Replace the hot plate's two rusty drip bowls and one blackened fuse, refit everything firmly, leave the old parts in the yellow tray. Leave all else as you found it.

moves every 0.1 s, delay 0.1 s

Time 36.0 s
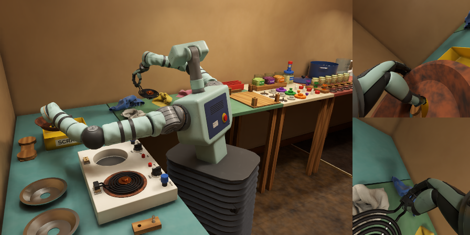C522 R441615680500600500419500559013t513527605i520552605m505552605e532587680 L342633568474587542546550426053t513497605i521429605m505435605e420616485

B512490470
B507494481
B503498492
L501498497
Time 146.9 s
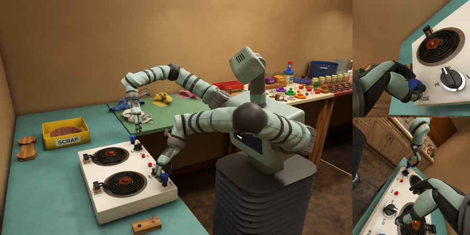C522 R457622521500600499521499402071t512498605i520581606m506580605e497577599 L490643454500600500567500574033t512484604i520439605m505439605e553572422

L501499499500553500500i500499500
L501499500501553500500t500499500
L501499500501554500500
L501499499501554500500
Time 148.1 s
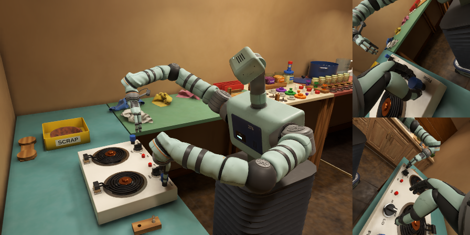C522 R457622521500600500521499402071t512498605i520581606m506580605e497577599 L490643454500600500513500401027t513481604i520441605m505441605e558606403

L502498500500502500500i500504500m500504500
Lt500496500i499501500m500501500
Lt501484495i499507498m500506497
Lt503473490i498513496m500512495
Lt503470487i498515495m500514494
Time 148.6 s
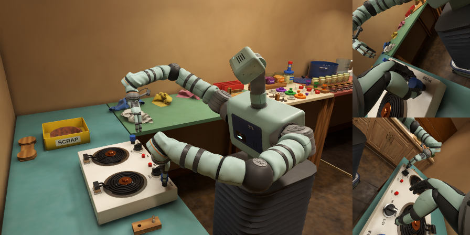C522 R457622521500600499521499402071t512498605i520581606m506580605e497577599 L490643454500600500508500400021t513477604i520443605m505444604e557606405

Lt503470487i497517494m499516494
L501498500500498500500
L501498500500489500500
L501499500499477500500t503471488i498516495m500514494
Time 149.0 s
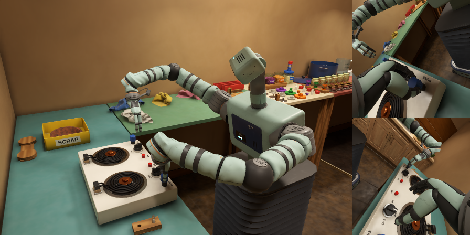C522 R457622521500600499521499402071t512498605i520581606m506580605e497577599 L490643454500600500512500401020t513476604i519444605m504445605e558606403

L501499499499462500500t502474490i499514496m501512495e520487484
L501499499500451501500t501477492i499512497m501510496
L501499499500448501500t500480493i499510497m501509496
L501499500500447500500t500484495i499508498m500507497
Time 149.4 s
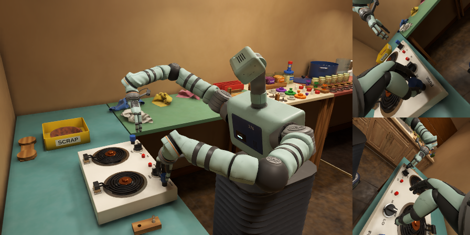C522 R458622521500600499521499402071t512498605i520581606m506580605e497577599 L490643454500600499559499420020t514477604i520444605m505445605e565601398

L501499500501447500500t500487496i499507498m500506498
L501499500501447500500
L501498500500447500500t501485496m500507498
L500498500500446501500t502480493i498510497m500509496
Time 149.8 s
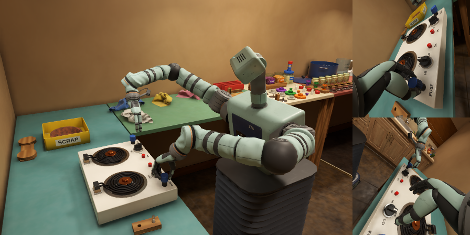C522 R457622521500600500521499402071t512498605i520581606m506580605e497577599 L490643454501600500600499497021t512477604i521444605m505444605e565584403

L500499500500446501500t502478492i498511497m500511496
L501499499500446500500t503477492m499510496e473470548
L501498499500446500500t503476492
L500498499499448500500t503477492
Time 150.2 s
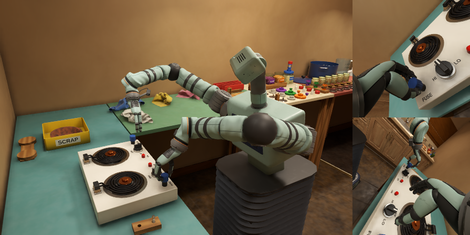C522 R458622521500600500521499402071t512498605i520581606m506580605e497577599 L490643454500600501577500564020t512478604i521445605m506445604e556574416

L501498499499458500500
L501498499500469500500t503479493i498508497m500508497
L501497499501483500500t503481494i498507498m500507498
L501496500500496500500
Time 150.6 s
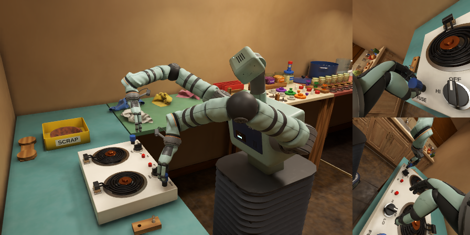C522 R457622521500600499521499402071t512498605i520581606m506580605e497577599 L490642454500600500521500598020t512478604i520446605m505445605e549567436

L502496499500507500500t503482494
L502496500501515499500t503482495i499507498m500507497
L501496500501518499500t503483495m501506497
L501498500500517500500i499507498
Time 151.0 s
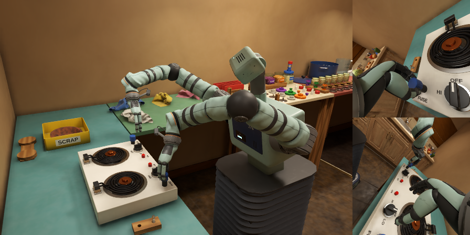C522 R457622521500600499521499402071t512498605i520581606m506580605e497577599 L490641454500600500530501595020t512478604i520445605m504445605e550567433

L501499500500511500500
Lt502482494i499509497m500508497
L502498501t502479493i498510497m499509496
Lt502478492i498511496m499510496
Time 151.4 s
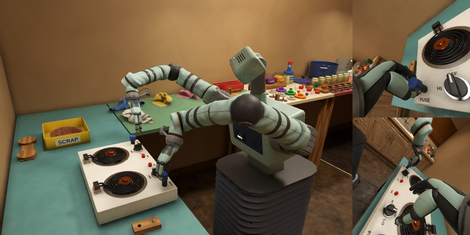C522 R457622521500600499521499402071t512498605i520581606m506580605e497577599 L490641454500600499546501589020t513477604i520444605m506444605e552568429

Lt503476491i498512496m499511496
L502496499501502501500t503475491i498513496
L501492499501504500500t503474490m500512495
L501488499500508500500t503475490
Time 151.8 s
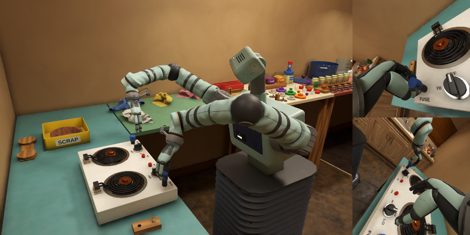C522 R457622521500600499521499402071t512498605i520581606m506580605e497577599 L490640454500600500548500588020t513477604i520444605m504445605e553567427

L502484500500511500500t503476491e506502488
L502482500500512500500t503478492i498512496m500511496
L501482499500511500500
L501486499500509500500t502480493i499511497m500510496
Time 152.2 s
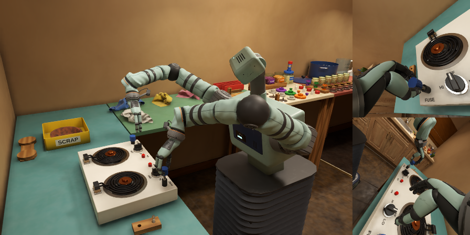C522 R457622521500600499521499402071t512498605i520581606m506580605e497577599 L490634454500600500561500579020t513477604i520444605m504445605e557567422

L502491500500506500500t502481494
L502495500i499510497m501509497
L501497500t502482494
Lt502483495i498509497m500508497
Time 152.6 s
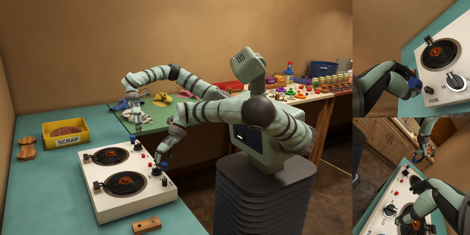C522 R457622521500600499521499402071t512498605i520581606m506580605e497577599 L490631454500600500567500574020t513477604i521444605m505444605e558566421

Lt502484496i498508498m500508497
Lt502484495
Lt502483495
Lt502484495
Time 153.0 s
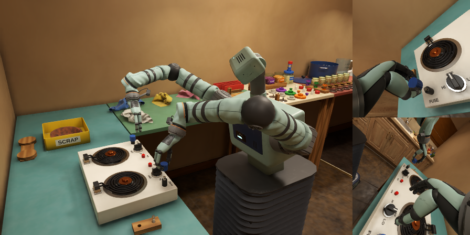C522 R457622521500600499521499402071t512498605i520581606m506580605e497577599 L490631454500600500567500574020t513477604i520444605m505444605e558566421

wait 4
L502499499
hold
hold
hold
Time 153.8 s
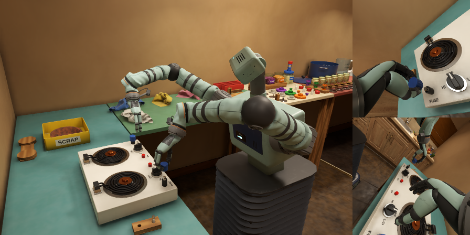C522 R457622521500600499521499402071t512498605i520581606m506580605e497577599 L490631454500600500567500575020t513477604i520444605m506444605e558566421

R501499500500503500500t500505500i500496500m500494500
R501500501500506500500t500511500i500490500m500488500
R500500503500510500500t500511500i500490500m500488500
R499501504500515500500t500510499i500490499m500495500
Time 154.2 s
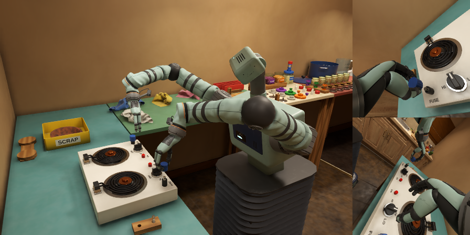C522 R457623522501600500515499401056t513505605i520574606m506572605e498577600 L490631454500600500567500575020t513477604i520444605m506444605e558566421

R499501504500517500500t500503500i500497500m500496500
R499501504500518501500t500499500m500499500
R499501504500518501500t500506500i499497500m500495500
R499501504500518500500t500502500i500498500m500499500
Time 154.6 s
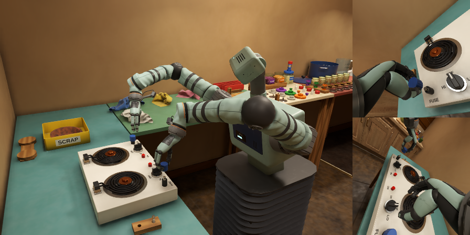C522 R456624524500600499488499401046t513509605i520569606m505567605e501577604 L490631454500600500567500575020t513477604i520444605m506444605e558566421

R499501504500519500500t500507499i500496499m500497499
R500501504500519500500t500499500i501500500m500501500
R500501503500518500500i500501500
R500501503500518500500i500501500e503495500
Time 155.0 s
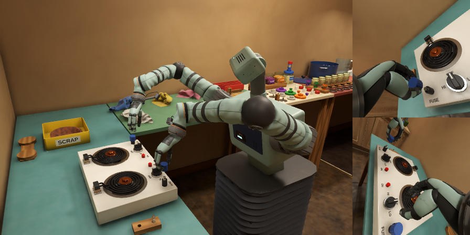C522 R455626526500600499458499409040t513513604i520566605m505566605e504577609 L490631454500600500567500575020t513477604i520444605m506444605e558566421

R499501503500518500500
R499501503500518500500
R500501503501518500500 L501499500
R500501503501518500500
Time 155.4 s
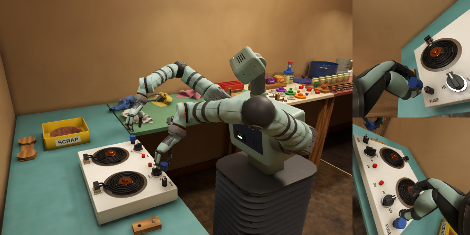C522 R454627527500600500434500425042t512512604i520566605m505566605e506576609 L490631454500600500567500575020t513477604i520444605m506444605e558566421

R500501503500519500500
R500501503500519500500
R500501503500518500500
R499500503500518500500
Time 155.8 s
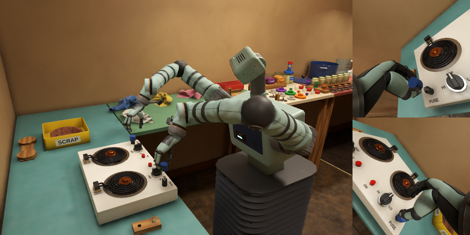C522 R453628529500600499416500446042t512512604i520566605m505566605e506574608 L490631454500600500567500575020t513477604i520444605m506444605e558567421

R499500503500519500500
R500501503500519500500
R500501503500518500500
R499501503501518500500
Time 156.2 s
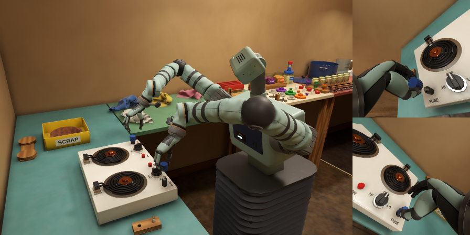C522 R452629530500600499405500469042t512512604i520566605m505566605e505573606 L490631454500600500567500575020t513477604i520444605m506444605e558567421

R500501503501518500500
R500501503500518501500
R499501503500518501500
R499501504500519500500e493496486
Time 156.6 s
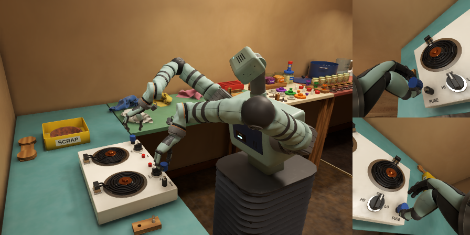C522 R451630532500600500400500500042t512512604i520566605m505566605e503569601 L490631454500600500567500575020t513477604i520444605m506444605e558566421

R500501504500519500500e492499487
R499501503501518500500e492498485
R499501503501518500500
R499501503500518500500
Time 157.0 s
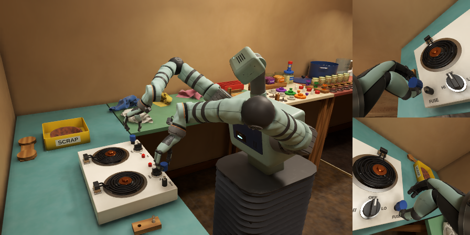C522 R450632534500600500404500528042t512512604i520566605m505566605e500568595 L490631454500600500567500575020t513477604i520444605m506444605e558567421

R499501504500518500500
R499502505500518500500
R499501504500518500500e493500486
R499501503500516500500
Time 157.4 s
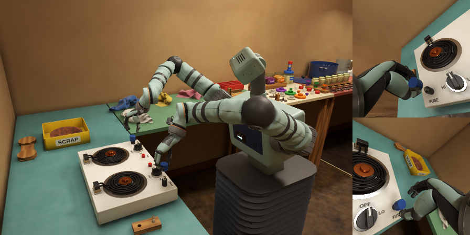C522 R449633536500600499416500554042t512512604i520566605m505566605e498566589 L490631454500600500567500575020t513477604i520444605m506444605e558567421

R500501503501512500500
R501499502501508500500
hold
R501498500
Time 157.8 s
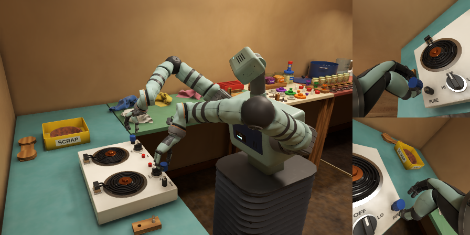C522 R448634537500600500423500564042t512512604i520566605m505566605e497566586 L490631454500600500567500575020t513477604i520444605m506444605e558567421

hold
hold
hold
R501503500 L502499499500498501500
R501509500 L502500500500495501500
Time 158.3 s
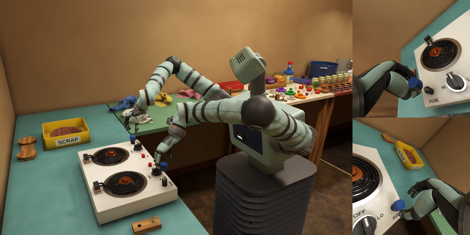C522 R448635537500600500423500564042t512512604i520566605m505566605e497566586 L490631454500600500566500575020t513477604i520444605m506444605e558566421

R501514501 L502502500500491500500
R501517501t500503500i500497500m500497500 L501503500500488500500
R501515500t500505500i500495500m500495500 L501503501500488500500
R502511500t500505500i500495500 L502503501500488500500
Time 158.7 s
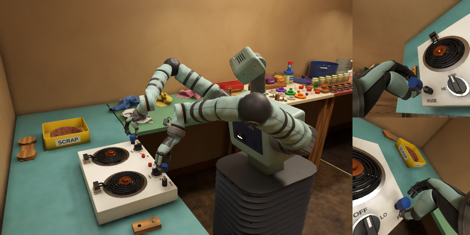C522 R448642537500600500423500564037t513514605i520564605m505564605e495569585 L490633454500600500553500585020t513477604i520444605m506444605e556565426

R502505500t500505500i500495500m500495500 L502503500500487500500
Rt500504500i500495500m500495500 L503503500500487500500
Rt500504500i500496500m500495500 L502503500500487501500
Rt500504500i500495500m500495500 L502503500500487501500
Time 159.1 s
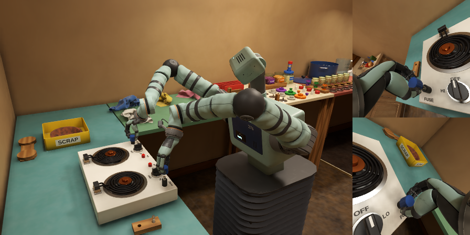C522 R448644537500600500423500564027t513519605i520558605m505558605e494569585 L490634454500600500537500593020t513477604i520444605m506444605e554564430

Rt500499500i500496500m500495500 L502504500500488500500
Rt500499500i500495500m500495500 L502505500500489500500
Rt501508498i499498499m500498499 L502508500500493500500
R502498499t502522494i499493498m499493497 L501511500
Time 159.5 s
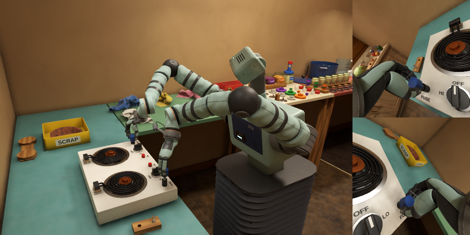C522 R448644537500600500423500564024t513518605i520554606m505554606e495569585 L490637455500600500520500598020t513477604i520444605m506444605e551564436

Rt503533488i498488496m499488494 L502507499
Rt503533486i498485494m499486493 L502501499
Rt503533486i497483494m500484493
hold
hold
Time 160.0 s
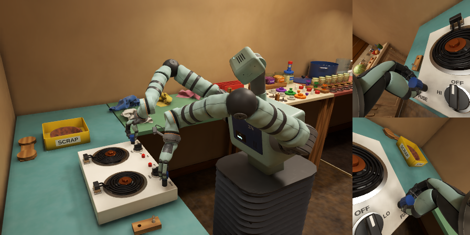C522 R448644537500600500423500564020t513522605i520554605m506554605e495569585 L491640455500600500520500598020t513477604i520444605m506444605e550565437

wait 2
L501502500
L501504500
L501505500
L502504500
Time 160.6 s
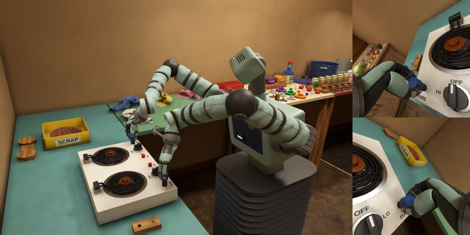C522 R448644537500600500423500564020t513522605i520554605m506554605e494569585 L490642455500600500520500598020t513477604i520444605m506444605e549566437

L502503499
Lt501482494i499509497m499509496
Lt501480493i499510497m499510496
Lt501477492i498510497
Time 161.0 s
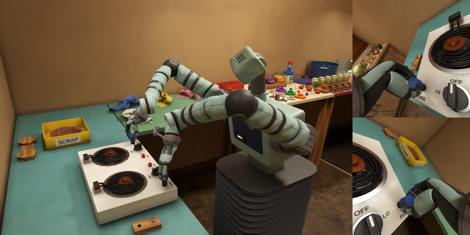C522 R448644537500600500423500564020t513522605i520554605m506554605e494569584 L490642455499600500520501598020t513478604i521445605m505445604e549566437

Lt502474490i498511496m500511495
Lt502473489m500512495
Lt503473490
Lt502474490
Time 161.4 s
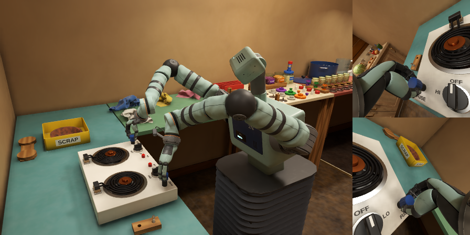C522 R448644537500600500423500564020t513522605i520554605m506554605e494569584 L490642455499600500520500598020t513478604i521445605m505445604e549566437

hold
hold
Lt502475491i497510497m499511496
L501504500
L502506500
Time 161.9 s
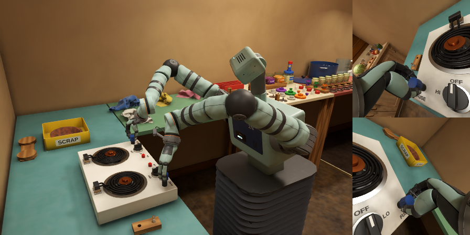C522 R448644537500600500423500564020t513522605i520554605m506554605e494569584 L490642455499600500520500598020t513478604i521445604m505445604e549566437

L502506499
hold
Lt503474490i499511497
hold
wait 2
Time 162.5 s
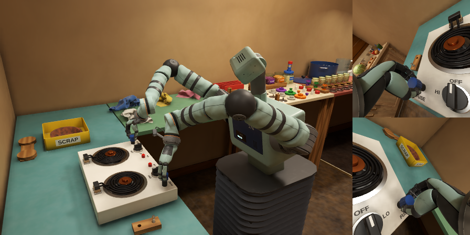C522 R448644537500600500423500564020t513522605i520554605m506554605e494569584 L490642455499600499520501598020t513478604i521446604m505445604e549567437

L502505498
Rt501533485i498484494m499484492 L502507498t503476491i498510497
L502509498
hold
L502504499
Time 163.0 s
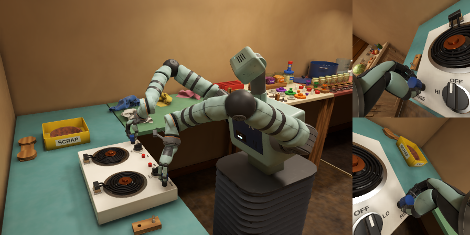C522 R448644537500600500423500564020t513522605i520554605m506554605e494569584 L490644454499600500520501598019t513477604i521445605m504445604e549567436

hold
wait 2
R501498499500488501500 L502504499500511500500t502478492i497510497m500510496
R501498499500475500500 L501504499500524500500e504511475
R501498499500462500500 L501504499500537499500
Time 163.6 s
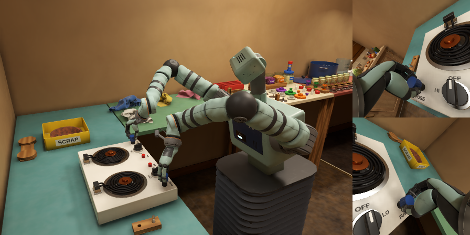C522 R448644537500600500413500549020t513522604i520554605m507554605e495571589 L490644455499600500537501593019t513477604i521445605m504445604e550568431

R501498499499452500500 L501505499500548499500t503477492i498511497m500511496
R501498500500447500500 L501504499501553500500t503475491i498512497
R501498500500446500500t505531486m497482491 L502504499501554500500i498512496m501512495
R502498500500447499500 L502504499500553500500
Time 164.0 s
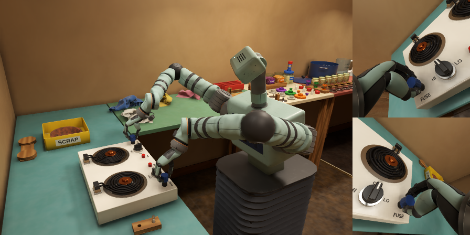C522 R448644537500600501403500475019t509523604i521554605m506555605e502580608 L490644454500600500591500542019t512477604i521445605m504445605e560578410

R502498501500449499500 L501504500500552500500t503477492i498511497m500511496
R501498501499450500500t507531487 L501504500500550500500
R500498501499451500500 L502504500500549500500
R500498501499450500500 L501504500500551500500t504478493
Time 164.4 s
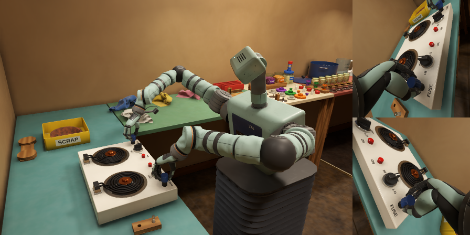C522 R448644537500600501448501415019t511524604i520555605m503554605e504584613 L490644454500600499594500467019t512477604i521445605m504445605e568589399

R500498500499448500500 L501504500500552500500t504479493i497510497m501510496
R500498500499452500500 L501504500501548500500t504480493
R501498499499460500500 L501504500501541500500i498509497m501509496
R501497499500464500500t503529488m502484493e479522481 L502504501500536500500t503481494
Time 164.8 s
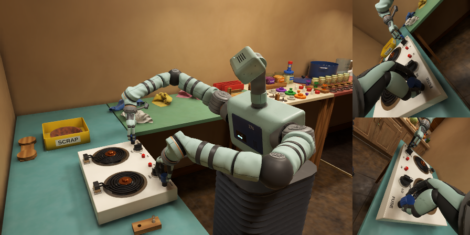C522 R448644537499600500516500401019t512523604i520555605m503554605e497587606 L490644454500600500550500413020t513477604i520445605m504445604e564601399

R502497499500467499500t501515496i499492498m501493497e479536482 L502504501500533500500t501490498i499504499m500504499
R502497499500471499500t500501500i500501500m499500500e480544482 L502504501500530500500t500499500i500500501m500500501
R502498500500480500500t500500499m499501500e486533485 L502503501500521500500t500501500i500499501m500499501
Rt500500499i500502500m499502500 Lt500501500i500498500m500498500
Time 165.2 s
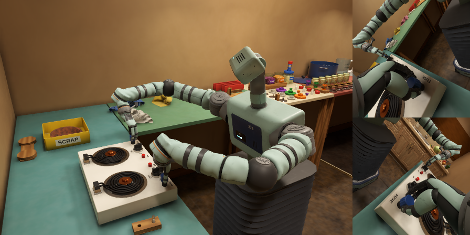C522 R448644537500600500553500415022t512521605i521557606m503555605e491600601 L490645455500600500512500401022t512479604i520444605m504445605e559605403

R502498500500505500500t500499500i500502500m500502500 L502499500500495500500t500501500i500497500m500497500
R502498500500518500500t500497500i500503500m499503500 L502499500500482500500t500502500i500496500m500496500
R502498500500532500500t500494500i500506500m501506500 L502498499500468500500t500504500i500496500m500495500
R502499500500545500500t500495500i499504500m502505500 L502498499500455501500i500496500e523480484
